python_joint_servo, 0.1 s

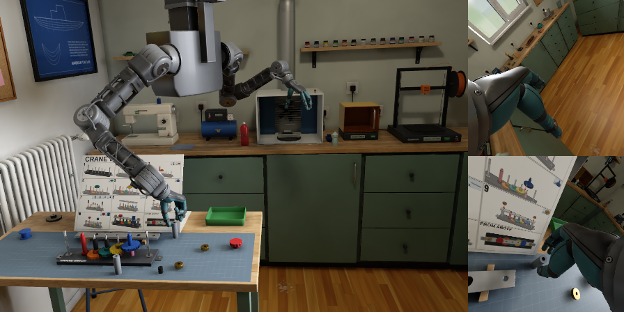R joints -35 47 9 96 87 -72 -106, 237 -415 69, 0 0 -100, -1 100 0, 36, tips 15 21 124, 24 73 125, 6 73 125, -10 40 66. L joints -39 28 50 144 56 -82 -1, 303 439 354, 0 0 -100, -100 0 0, 96, tips 15 12 123, 21 -106 124, 4 -106 125, -13 -107 122. Torso joints 568. Base. Camera 1159 -1285 660, -57 77 -28, 81 58 -5
right.servo_j([-0.604, 0.821, 0.152, 1.683, 1.523, -1.263, -1.851])
right.gripper.move(0.036)
right.move_thumb(0.015, 0.021, 0.124)
right.move_index(0.024, 0.073, 0.125)
right.move_middle(0.006, 0.073, 0.125)
right.move_ring(-0.010, 0.040, 0.066)
left.servo_j([-0.684, 0.493, 0.874, 2.510, 0.973, -1.423, -0.017])
left.gripper.move(0.096)
left.move_thumb(0.015, 0.012, 0.123)
left.move_index(0.021, -0.106, 0.124)
left.move_middle(0.004, -0.106, 0.125)
left.move_ring(-0.013, -0.107, 0.122)
torso.move(0.568)
base.move(0.000, 0.000, 0.000)

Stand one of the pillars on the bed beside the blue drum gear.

right.servo_j([-0.578, 0.809, 0.126, 1.645, 1.514, -1.254, -1.874])
right.move_thumb(0.015, 0.022, 0.124)
right.move_ring(-0.010, 0.040, 0.065)
